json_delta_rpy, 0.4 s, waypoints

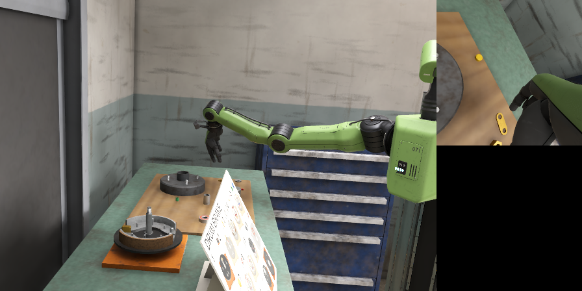R 378 -692 940, -20 32 -93, -26 -93 -26, 48, tips 15 3 123, 15 90 125, 6 43 74, -10 40 66. Base. Camera 1246 724 1380, -51 -83 -22, -86 51 6

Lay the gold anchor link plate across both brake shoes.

{"arm": {"position": {"x": -40.2, "y": -25.8, "z": -31.5}, "rotation": {"roll": -9.9, "pitch": 0.7, "yaw": -18.1}, "grip": 0.24, "thumb": {"thumb_x": 1.4, "thumb_y": 19.4, "thumb_z": -16.4}, "index": {"index_x": 1.0, "index_y": -16.4, "index_z": -17.5}, "middle": {"middle_x": 0.0, "middle_y": 0.0, "middle_z": -0.1}, "ring": {"ring_x": 0.0, "ring_y": 0.0, "ring_z": 0.1}}}
